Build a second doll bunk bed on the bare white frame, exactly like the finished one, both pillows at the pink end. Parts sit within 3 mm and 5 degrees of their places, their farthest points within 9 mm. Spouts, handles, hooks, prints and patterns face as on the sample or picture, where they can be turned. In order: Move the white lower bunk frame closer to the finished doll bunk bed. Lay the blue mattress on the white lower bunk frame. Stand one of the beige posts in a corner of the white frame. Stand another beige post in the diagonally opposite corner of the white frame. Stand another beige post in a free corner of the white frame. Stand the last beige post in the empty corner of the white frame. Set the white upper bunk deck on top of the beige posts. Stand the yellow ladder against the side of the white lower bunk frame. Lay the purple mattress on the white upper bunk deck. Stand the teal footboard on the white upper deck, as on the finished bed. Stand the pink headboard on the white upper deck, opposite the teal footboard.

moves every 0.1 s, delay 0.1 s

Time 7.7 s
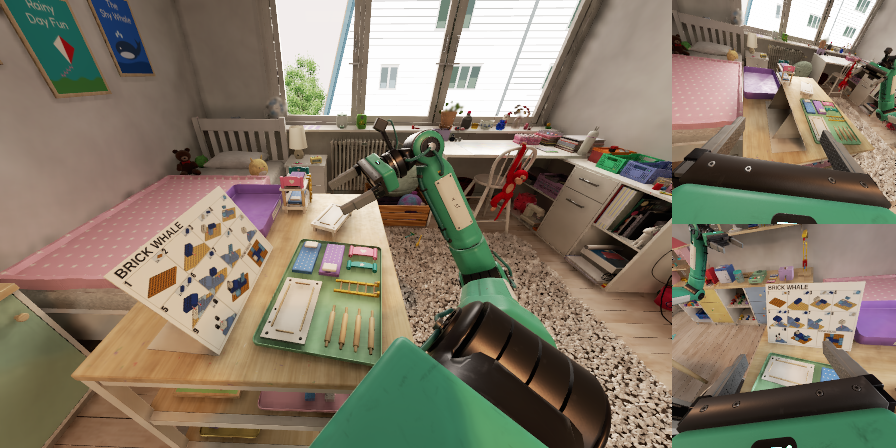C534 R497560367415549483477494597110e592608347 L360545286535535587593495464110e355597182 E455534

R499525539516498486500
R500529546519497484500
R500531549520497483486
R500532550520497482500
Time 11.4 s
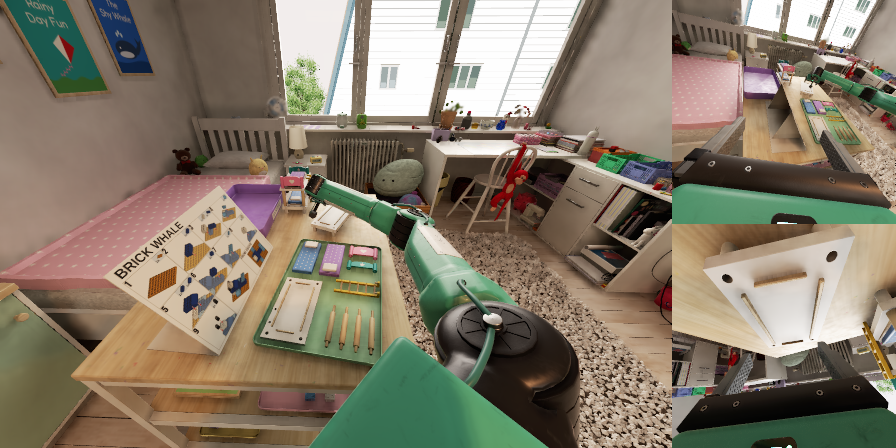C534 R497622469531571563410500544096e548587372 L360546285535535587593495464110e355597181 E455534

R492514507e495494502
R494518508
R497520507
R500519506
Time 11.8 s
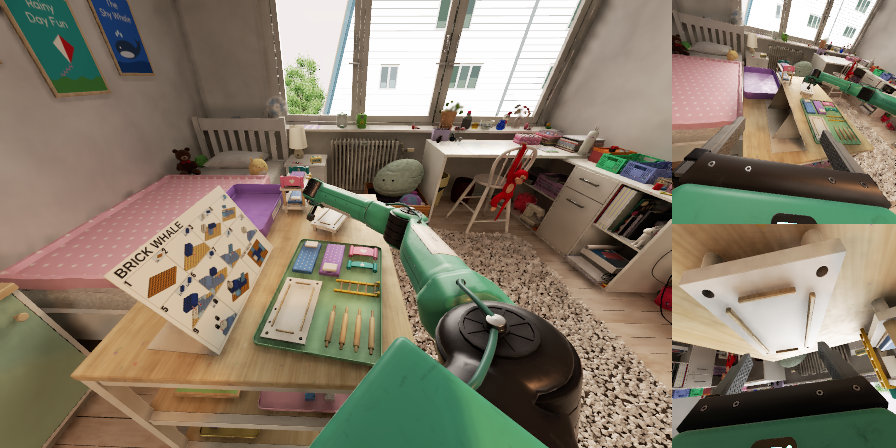C534 R494628472530571564410500543096e544587373 L360545285535535587593495464110e355596181 E455534

R501516504
R501512503
R500507503
R500505502
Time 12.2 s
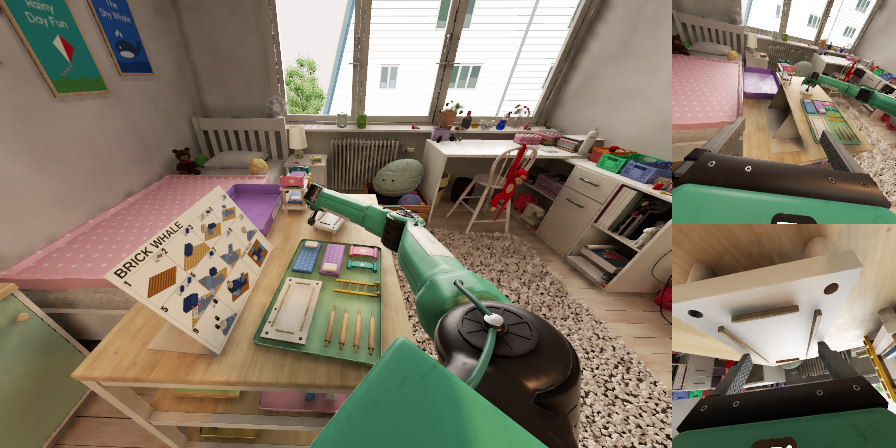C534 R495631473530571564410499543096e543588373 L360545285535535587593495464110e355596181 E455534

R500505502
hold
R500505502499500499460
R500505502499500499460
R500505502499500499460
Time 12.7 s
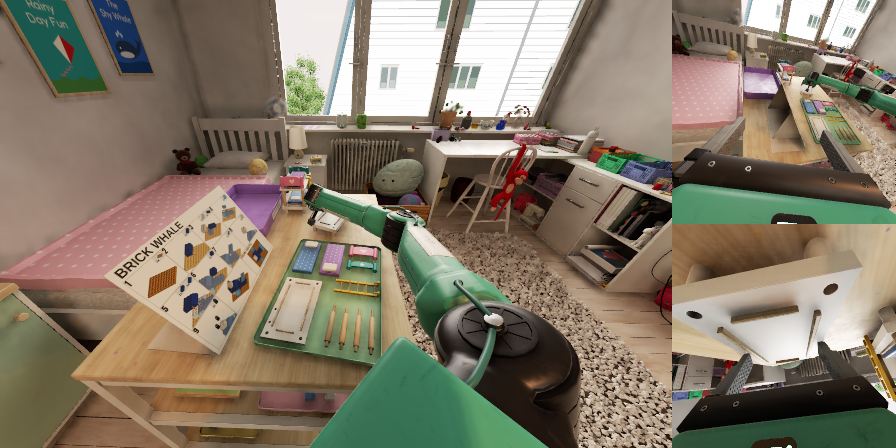C534 R495631473530571564410499543085e543588373 L360545286535535587593495464110e355597182 E455534

R501505502499500499490
R501505502499500499490
R501505502499500499490
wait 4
R501500502
R500495502499501500500
R500488502500504505500
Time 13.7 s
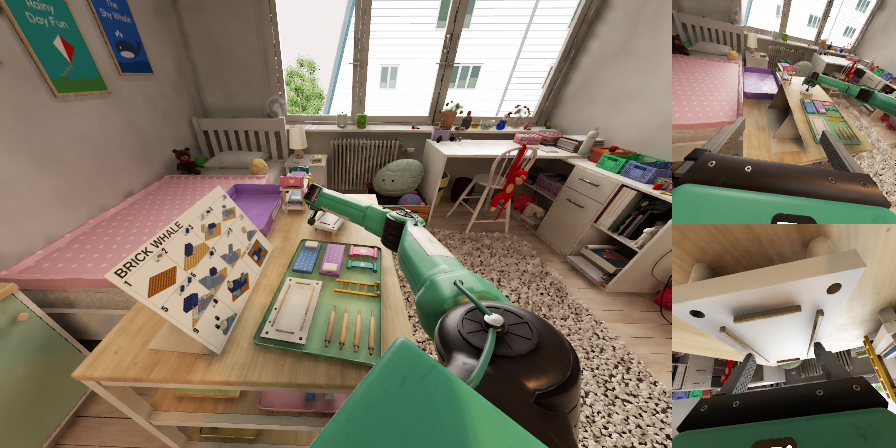C534 R495631473530571563410500543085e543588372 L360545285535535587593495464110e355596181 E455534

R499482501502508510500
R498480500502512516500
R496482500502516521500
R497484501503520523500
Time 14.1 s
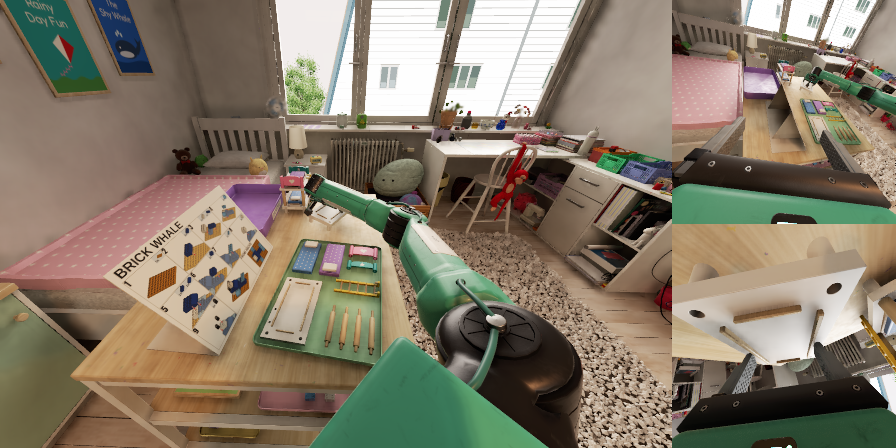C534 R494622472524576560421479558085e545586373 L360545285535535587593495464110e355596181 E455534

R497486501502521524500
R497486500501521524500
R497485500501521524500
R496485500500522523500
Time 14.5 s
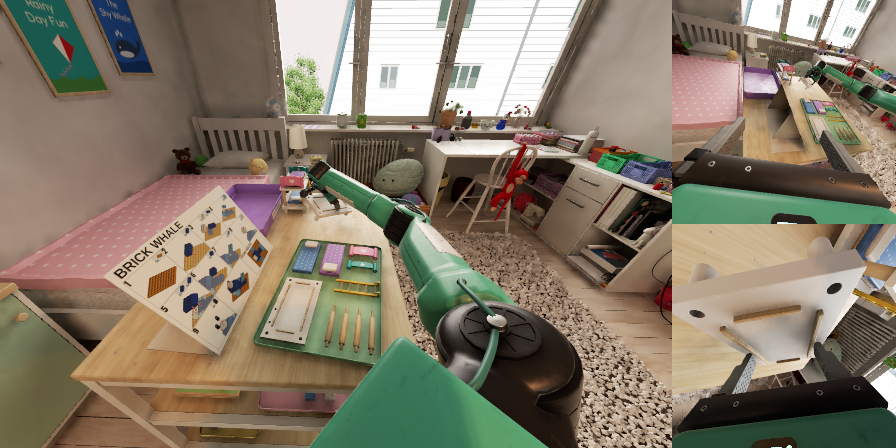C534 R493614471513582555461453579085e546584373 L360545285535535587593495464110e355596181 E455534

R496486500499522522500
R495486500498522522500
R495486500498523522500
R495485499497524522500
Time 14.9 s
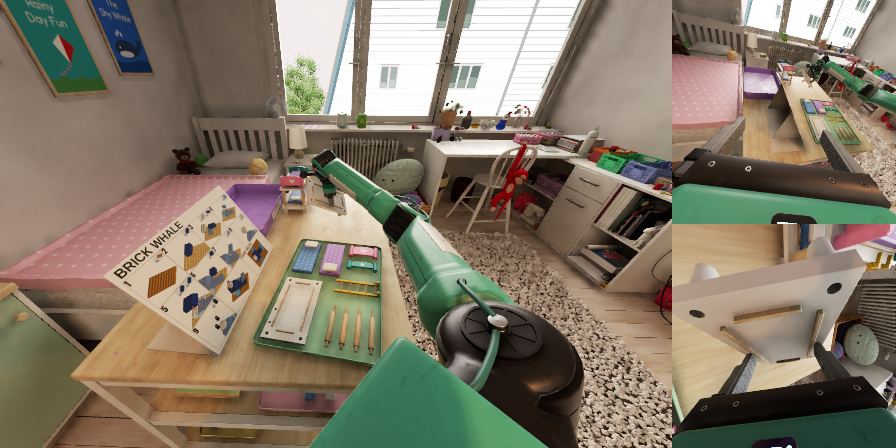C534 R491607471503587549507451587085e545583373 L360545285535535587593495464110e355596181 E455534

R494485499496524521500e497500499
R493486499496523521500
R493487499495524520500
R493487499494524519500
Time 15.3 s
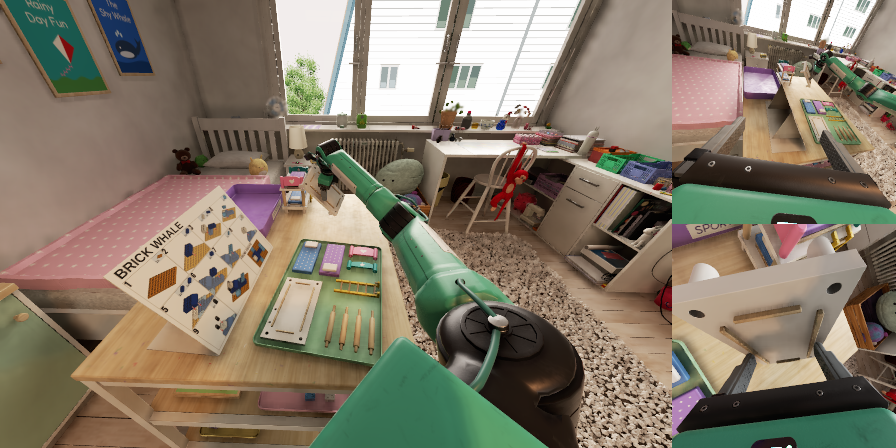C534 R489601469493589544546463581085e542583374 L360546285535535587593495464110e355597181 E455534

R491488497493524519500
R489490496492524519500
R489492497491525519500
R488496497491525518500
